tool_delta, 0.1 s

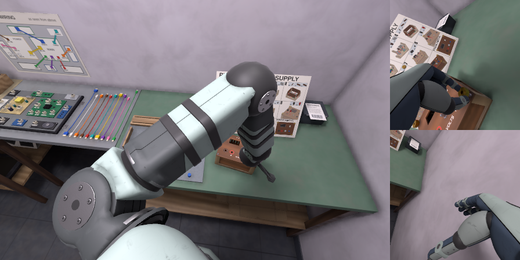R 520 215 -184, 0 100 0, 69 0 73, 81, tips 13 -10 103, 18 89 104, 3 90 105, -11 90 102. L 241 659 354, 1 100 3, -64 2 -77, 5, tips 14 -27 104, 14 -51 106, 6 -38 53, -8 -36 47. Base. Head 43 52. Camera 764, 0 79 62, 100 0 0

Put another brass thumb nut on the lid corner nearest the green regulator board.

R500500500 L500499504500500500495t501490497i501510497m500500500r500500500 B500500500
